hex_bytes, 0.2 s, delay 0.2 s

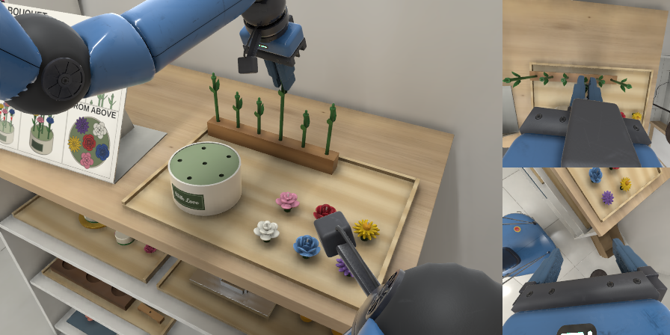R 110 391 215, 6 88 48, 79 -34 51, 94. L 58 355 704, 25 90 35, 81 0 -58, 10. Base. Camera 1375, 0 62 78, 100 1 0

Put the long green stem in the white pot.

8008008008008008000007D97C6687800800800FFF800800800
